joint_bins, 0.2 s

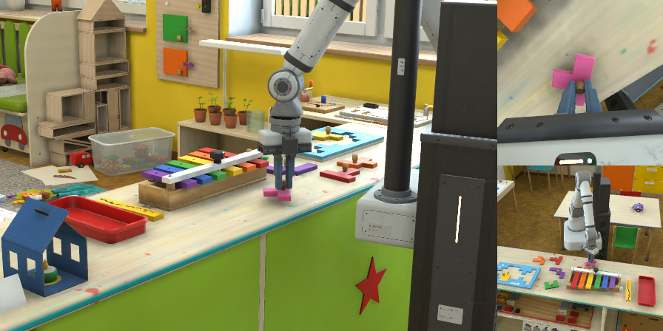R joints -101 26 124 0 30 -121, -24 419 41, 0 -1 -100, 66 -75 0, 13. Torso joints 412. Base. Camera -1676 -241 562, 88 40 -26, 42 -91 2

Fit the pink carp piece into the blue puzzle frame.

129 109 123 128 152 129 0 128 128 128 128
